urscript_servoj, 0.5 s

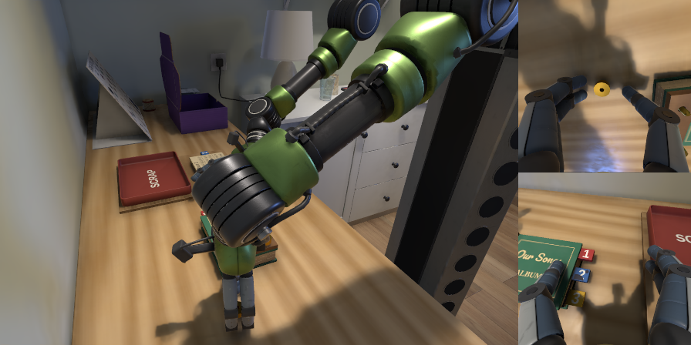R joints -21 8 48 83 -43 -1, 545 40 52, 76 34 -56, 46 -88 9, 120, tips 0 -69 145, 12 68 147, -12 68 147. L joints 19 23 39 35 -78 58, 518 314 19, 0 7 -100, -1 -100 -7, 50, tips 0 34 146, 12 -33 146, -12 -33 146. Torso joints 831. Base. Camera 543 636 423, -15 -87 -47, -99 16 2
servoj([-0.3594, 0.1359, 0.8384, 1.4415, -0.7443, -0.0163]) # right
rq_move(13) # right
set_thumb([0.000, -0.069, 0.145]) # right
set_index([0.012, 0.068, 0.147]) # right
set_middle([-0.012, 0.068, 0.147]) # right
servoj([0.3275, 0.3940, 0.6865, 0.6076, -1.3614, 1.0137]) # left
rq_move(154) # left
set_thumb([0.000, 0.034, 0.146]) # left
set_index([0.012, -0.033, 0.146]) # left
set_middle([-0.012, -0.033, 0.146]) # left
set_torso([0.831])
set_base([0.000, 0.000, 0.0000])

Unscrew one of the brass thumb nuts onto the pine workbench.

servoj([-0.3748, 0.1381, 0.8240, 1.4039, -0.7045, -0.0094]) # right
rq_move(18) # right
set_thumb([0.000, -0.066, 0.146]) # right
set_index([0.012, 0.068, 0.146]) # right
set_middle([-0.012, 0.068, 0.146]) # right
servoj([0.3132, 0.4121, 0.7009, 0.5137, -1.5053, 0.8450]) # left
rq_move(160) # left
set_thumb([0.000, 0.032, 0.145]) # left
set_base([0.000, 0.000, 0.0001])
